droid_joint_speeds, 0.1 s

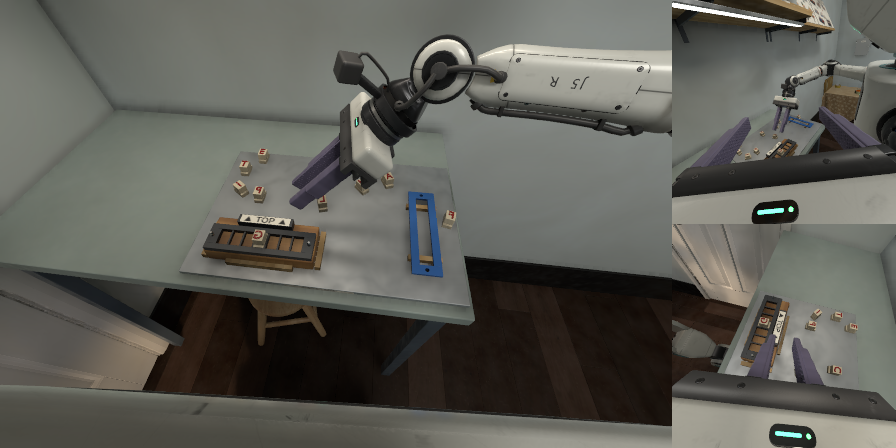R joints 95 28 -97 97 -64 47 -34, 450 79 113, -4 68 -74, 100 5 0, 32. L joints -13 47 81 133 -42 89 -13, 253 290 347, 55 -81 -18, -82 -57 6, 128. Torso joints 282. Base. Camera 143 4 442, 59 3 -80, 5 -100 0

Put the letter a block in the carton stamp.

[-0.28, 0.20, 0.32, -0.66, 0.44, 0.66, -1.10, 0.75, 0.00, 0.00, -0.01, 0.00, 0.00, -0.01, 0.00, 0.00, 0.000, 0.000, 0.000, 0.00]
